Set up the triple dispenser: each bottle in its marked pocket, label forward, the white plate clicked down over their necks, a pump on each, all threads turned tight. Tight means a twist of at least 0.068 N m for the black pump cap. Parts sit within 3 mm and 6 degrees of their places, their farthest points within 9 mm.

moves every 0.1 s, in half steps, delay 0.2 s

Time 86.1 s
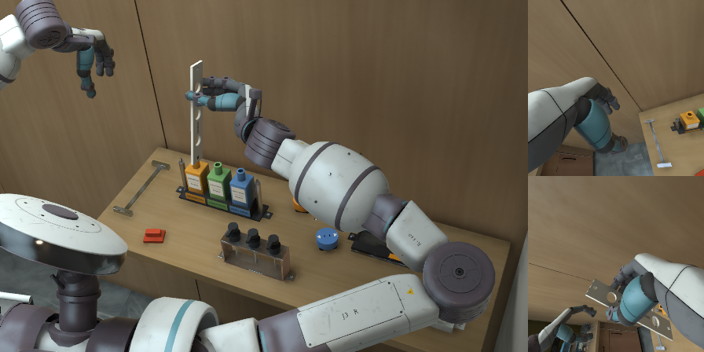C543 R449725561410500543541528587037t522528653i533585654m509586654e564739433 L384731587500600500480500402064t521484653i534400655m509400655e279721524

R495510504495498485500
R494514507494498478500
R492518511492500473500
R491522513489500468500
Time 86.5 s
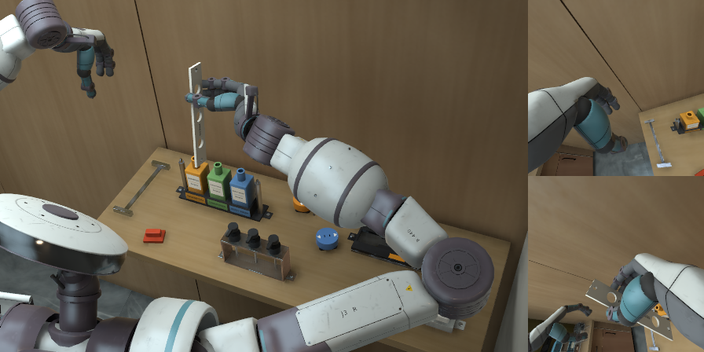C543 R449727562410508542543527586037t522528653i533585654m509586654e563737434 L384731587500600500480500402064t521484653i534400655m509400655e279721524

R489524514490498465500
R489524514490498465500
R489524514490498465500
R488524512489498463500
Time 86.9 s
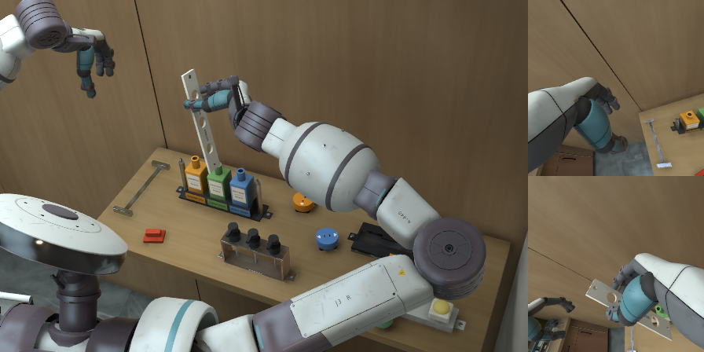C543 R447733565414531540548522585037t522528653i533585654m509586654e560729438 L384731587500600500480500402064t521484653i534400655m509400655e279721524

R488526512489498463500e475460536
R486524513492498464500e472462540
R487526515492500464500e470458539
R487526515492500464500e465454539
